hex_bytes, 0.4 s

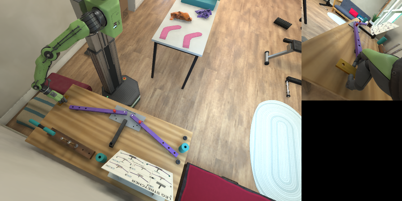R -693 1113 583, -1 100 1, 91 1 -42, 15, tips 17 26 107, 17 67 108, 6 45 63, -10 42 56. Base. Camera 1139, 5 88 48, 100 -5 0

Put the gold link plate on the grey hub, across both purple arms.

8E0B2D6B56A988E460FFF800800800800800800800800800800800800800800800
